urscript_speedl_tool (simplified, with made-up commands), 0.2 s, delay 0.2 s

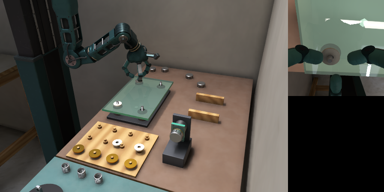R -44 545 1094, -1 100 -1, -75 -1 -66, 40, tips 0 -30 136, 24 14 136, -24 14 136. Base. Camera 619, -2 51 86, 100 3 0

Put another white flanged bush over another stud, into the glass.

speedl(in_tool([0.153, 0.161, -0.007, 0.02, -0.01, 0.49]), a=5)
rq_move(172)
set_thumb([0.000, 0.000, 0.000])
set_index([0.000, 0.000, 0.000])
set_middle([0.000, 0.000, 0.000])
set_base([0.000, 0.000, 0.00])
